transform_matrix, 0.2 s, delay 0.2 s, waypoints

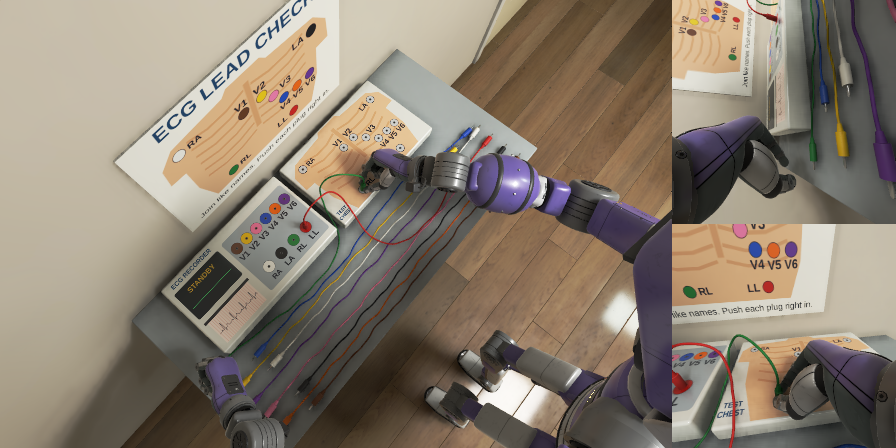R 616 -95 55, 21 54 -82, 93 -37 -1, 0, tips 15 36 124, 17 56 125, 7 45 63, -10 43 56. L 590 444 60, 50 50 -71, -72 69 -2, 5, tips 15 -32 124, 16 -62 125, 6 -43 74, -10 -40 66. Base. Camera 401 243 1054, 20 -21 -96, -75 -66 -1
right matrix: 0.307 0.928 0.211 0.616 0.755 -0.372 0.539 -0.095 0.579 -0.006 -0.815 0.055; gripper: 0.000; thumb: 0.015 0.036 0.124; index: 0.017 0.056 0.125; middle: 0.007 0.045 0.063; ring: -0.010 0.043 0.056
left matrix: -0.483 -0.719 0.500 0.590 -0.520 0.694 0.498 0.444 -0.705 -0.019 -0.709 0.060; gripper: 0.005; thumb: 0.015 -0.032 0.124; index: 0.016 -0.062 0.125; middle: 0.006 -0.043 0.074; ring: -0.010 -0.040 0.066
base: 0.000 0.000 0.000

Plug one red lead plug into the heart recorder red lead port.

right matrix: 0.308 0.928 0.210 0.614 0.760 -0.373 0.532 -0.095 0.572 -0.005 -0.820 0.044; thumb: 0.017 0.063 0.112; index: 0.021 0.030 0.111; middle: 0.007 0.045 0.064
left matrix: -0.483 -0.719 0.500 0.591 -0.520 0.694 0.498 0.444 -0.705 -0.019 -0.709 0.061; index: 0.015 -0.061 0.126; ring: -0.010 -0.041 0.066
